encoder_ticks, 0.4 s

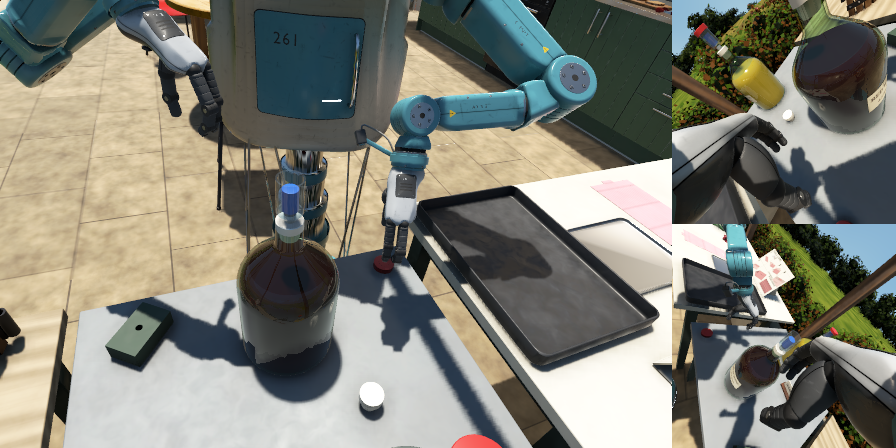R joints 44 47 -24 140 74 -93 14, 354 -164 397, 0 0 -100, 60 80 0, 55, tips 15 11 124, 21 82 125, 4 82 125. L joints 53 49 -86 129 22 -80 82, 361 161 179, -12 0 -99, -99 4 12, 71, tips 15 -4 124, 21 -90 125, 4 -90 125. Torso joints 368. Base. Camera 886 0 671, -75 9 -66, 4 100 9
2548,2586,1779,3636,2889,989,2206,55,15,11,124,21,82,125,4,82,125,2646,2607,1075,3519,2293,1134,2979,71,15,-4,124,21,-90,125,4,-90,125,368,0,0,2048

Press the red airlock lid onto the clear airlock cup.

2548,2586,1778,3636,2888,989,2206,56,15,11,124,21,82,125,4,82,125,2451,2597,997,3490,1982,1067,3223,71,15,-4,124,21,-90,125,4,-90,125,368,0,0,2048
